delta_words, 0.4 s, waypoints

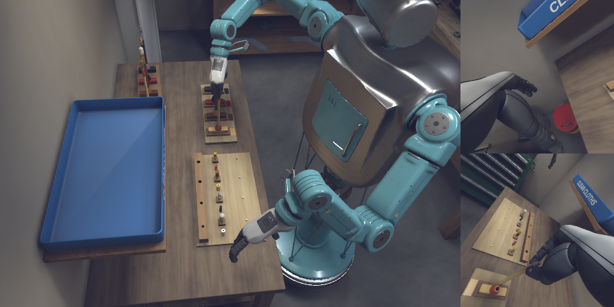R -7 866 984, 0 100 0, -24 0 -97, 0, tips 15 34 124, 16 53 126, 6 45 63. L 92 812 380, 0 100 0, 91 0 43, 96, tips 15 12 123, 21 -106 124, 4 -106 125. Base. Camera 1104, 3 77 63, 100 -4 0

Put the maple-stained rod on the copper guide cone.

R left 1 down 5 away 14 tipaway 0 open 1t502513496i502487495m500500500 L up 1 tipright 1 B500500500
